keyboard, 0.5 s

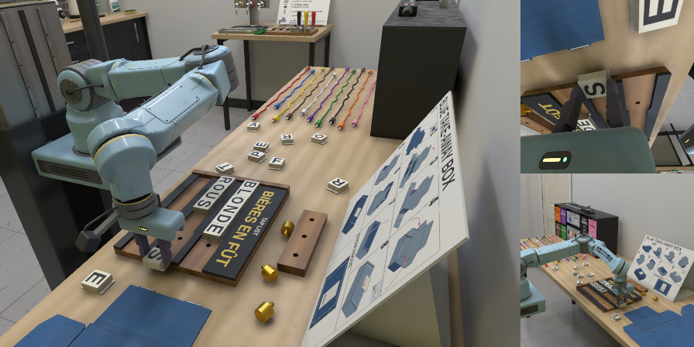R -214 432 503, 1 100 0, -93 1 37, 35. Base. Camera 473, -2 49 87, 100 4 0

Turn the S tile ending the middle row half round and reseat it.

> d7 f5 w19 x34
